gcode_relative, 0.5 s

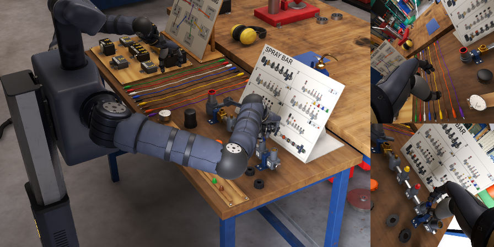R 617 -149 964, 3 2 -100, 86 50 4, 16, tips 15 31 124, 24 62 126, 7 62 126, -10 41 65, -22 39 59. L 496 327 1062, 0 0 -100, -98 -18 0, 60, tips 15 -9 124, 24 -84 125, 6 -85 126, -10 -40 66, -21 -39 60. Base. Camera -232 -1348 1985, 35 76 -55, 89 -45 -5

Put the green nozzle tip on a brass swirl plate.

T1 G91 G1 X-15.8 Y-1.9 Z21.7 A0.3 B0.0 C-7.6 S23.8
T1 M100 (thumb) 0.0 -4.2 0.0
T1 M100 (index) 0.1 4.1 0.0
T1 M100 (middle) 0.0 4.5 0.0
T2 G91 G1 X0.0 Y0.0 Z0.0 A0.0 B0.0 C0.0 S60.1
